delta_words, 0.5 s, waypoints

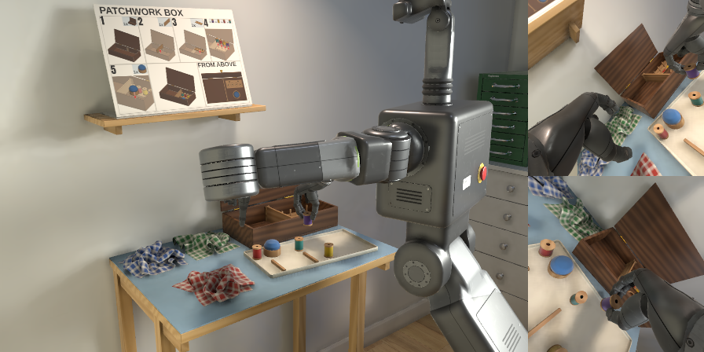R 130 497 1386, 9 99 10, -72 0 70, 21, tips 15 29 124, 24 65 126, 7 64 125, -10 42 57, -22 41 52. L -75 432 1242, -6 94 33, 18 34 -92, 73, tips 15 -2 125, 24 -90 126, 6 -91 125, -10 -40 66, -21 -39 60. Base. Camera 604, 0 26 97, 100 2 0

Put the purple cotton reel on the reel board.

R right 19 up 16 away 189 cw 7 close 15t501507498i499495499m500497499r500500500l501499500 L right 0 close 1t500500500i500500500m500500500r500500500l500500500
